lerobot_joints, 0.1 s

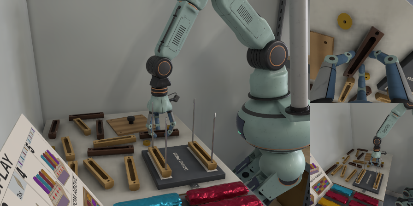R joints -28 31 111 -9 30 -74, 379 219 23, -1 -1 -100, -34 94 0, 37, tips 0 -26 148, 22 15 148, -23 15 147. Torso joints 248. Base. Camera 264 1160 444, 13 -94 -31, -99 -14 0
{"j1.pos": -28.4, "j2.pos": 31.2, "j3.pos": 111.4, "j4.pos": -9.0, "j5.pos": 30.3, "j6.pos": -74.2, "grip.pos": 26, "thumb_x.pos": 0.0, "thumb_y.pos": -25.6, "thumb_z.pos": 147.8, "index_x.pos": 22.4, "index_y.pos": 14.7, "index_z.pos": 147.5, "middle_x.pos": -22.6, "middle_y.pos": 14.5, "middle_z.pos": 147.3, "t1.pos": 247.9, "forward.pos": 0.0, "left.pos": 0.0, "turn_left.pos": 0.0}

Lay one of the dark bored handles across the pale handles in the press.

{"j1.pos": -28.4, "j2.pos": 31.2, "j3.pos": 111.5, "j4.pos": -9.0, "j5.pos": 30.3, "j6.pos": -74.2, "grip.pos": 13, "thumb_x.pos": 0.0, "thumb_y.pos": -10.5, "thumb_z.pos": 141.2, "index_x.pos": 15.0, "index_y.pos": 5.1, "index_z.pos": 143.4, "middle_x.pos": -13.3, "middle_y.pos": 4.9, "middle_z.pos": 144.4, "t1.pos": 247.9, "forward.pos": 0.0, "left.pos": 0.0, "turn_left.pos": 0.0}
